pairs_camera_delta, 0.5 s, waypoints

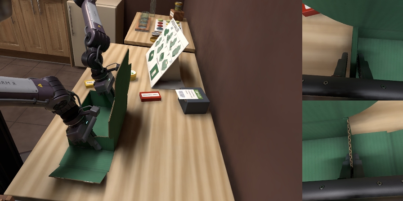R -189 161 728, 41 76 51, -10 59 -80, 2. L -163 1 912, 32 77 55, -10 61 -79, 20. Base. Camera 608, 11 -79 -60

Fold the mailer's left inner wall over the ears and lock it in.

R: position x=-3 y=+10 z=+6 rotation rx=-0.2 ry=-0.4 rz=-0.1 grip=-2 | L: position x=+0 y=+9 z=+13 rotation rx=+5.9 ry=+0.7 rz=-0.1 grip=-1 | base forward=+0 left=+0 turn_left=+0.0
